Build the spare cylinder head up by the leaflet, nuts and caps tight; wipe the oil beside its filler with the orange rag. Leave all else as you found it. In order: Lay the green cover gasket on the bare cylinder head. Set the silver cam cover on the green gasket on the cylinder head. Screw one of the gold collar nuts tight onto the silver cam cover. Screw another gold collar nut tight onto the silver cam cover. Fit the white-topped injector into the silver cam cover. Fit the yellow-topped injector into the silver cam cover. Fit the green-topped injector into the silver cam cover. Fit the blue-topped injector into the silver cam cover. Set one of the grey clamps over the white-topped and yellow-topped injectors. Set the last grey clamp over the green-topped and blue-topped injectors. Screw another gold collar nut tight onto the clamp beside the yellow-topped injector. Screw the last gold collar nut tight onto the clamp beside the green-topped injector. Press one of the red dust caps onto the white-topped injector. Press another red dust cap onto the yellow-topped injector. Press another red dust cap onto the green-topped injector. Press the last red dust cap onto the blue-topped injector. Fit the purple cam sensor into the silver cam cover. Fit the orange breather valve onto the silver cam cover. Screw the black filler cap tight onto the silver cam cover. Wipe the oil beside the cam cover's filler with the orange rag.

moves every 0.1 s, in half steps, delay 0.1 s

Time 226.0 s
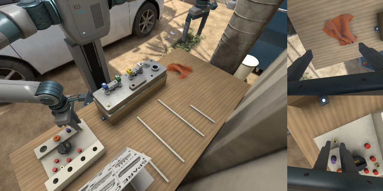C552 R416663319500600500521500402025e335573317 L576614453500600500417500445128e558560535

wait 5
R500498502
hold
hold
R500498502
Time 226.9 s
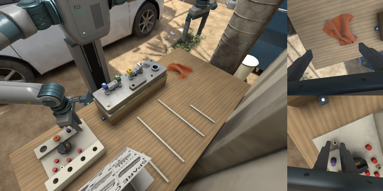C552 R417664319500600500521500402025e335573317 L576614453500600500417500445128e558560535

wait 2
R498518502500502498500
R498538502500506498500
R496546502
R498540500
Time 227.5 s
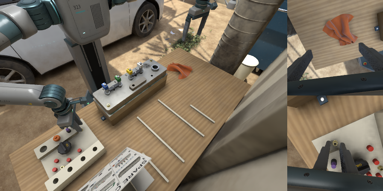C552 R417668320501600500519500402025e335575317 L576614453500600500417500445128e558560535

R498532500
R500526502
R500518504
hold
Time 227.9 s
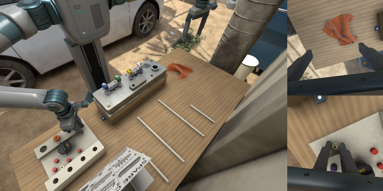C552 R417673320501600500518500402025e336577317 L576614453500600500417500445128e558560535

hold
R498500500500500500475
hold
hold
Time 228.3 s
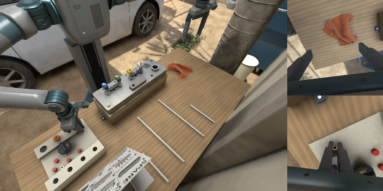C552 R417674320501600500518500402012e336577317 L576614453500600500417500445128e558560535

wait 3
R500464500
R500426500
R500394500e488458503
R498382504
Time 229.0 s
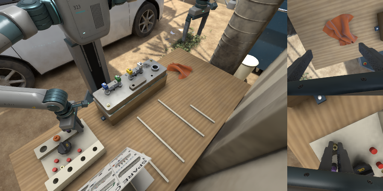C552 R417668319501600500518500402012e334574317 L576614453500600500417500445128e558560535

R498378502
R498376502
R498376502
R498378502
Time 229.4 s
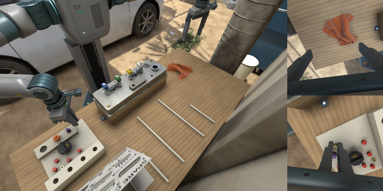C552 R417648319501600500518500402012e331567318 L576614453500600500417500445128e558560535

R498378504e502454502
R503382508500496502500e508454499
R525398527500468502500
R549416548500436500500
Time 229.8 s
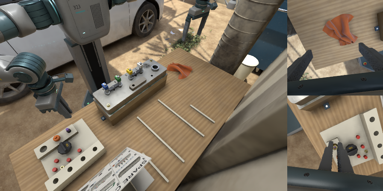C552 R417628320501600500519500402012e332560319 L576614453500600500417500445128e558560535

R578438574500400500500
R596452592500378500500
R607460603500366500500e638462472
R610464607500362500500
